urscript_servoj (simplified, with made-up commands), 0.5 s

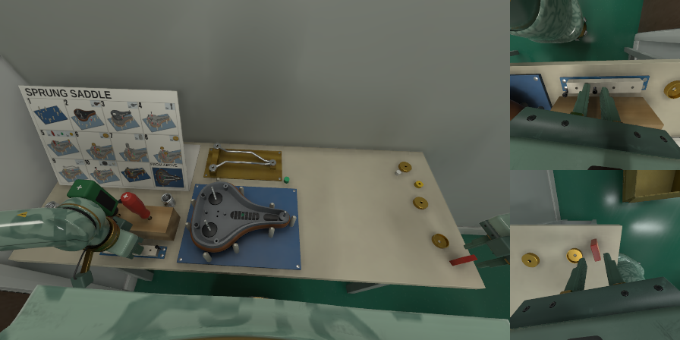R joints 85 93 -119 106 -118 61 -103, 282 -516 67, 0 0 -100, -97 -23 0, 32. L joints 53 77 -100 129 61 -67 71, 253 325 32, 6 -2 -100, 25 97 -1, 20. Torso joints 379. Base. Camera 123 4 616, 56 4 -83, 6 -100 0
right: servoj([1.4882, 1.6266, -2.0836, 1.8517, -2.0655, 1.0644, -1.8013])
right: rq_move(181)
left: servoj([0.9265, 1.3427, -1.7431, 2.2552, 1.0632, -1.1746, 1.2475])
left: rq_move(209)
set_torso([0.379])
set_base([0.000, 0.000, 0.0000])

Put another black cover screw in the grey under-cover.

left: servoj([0.9342, 1.3541, -1.7381, 2.2672, 1.0786, -1.1833, 1.2420])
left: rq_move(239)
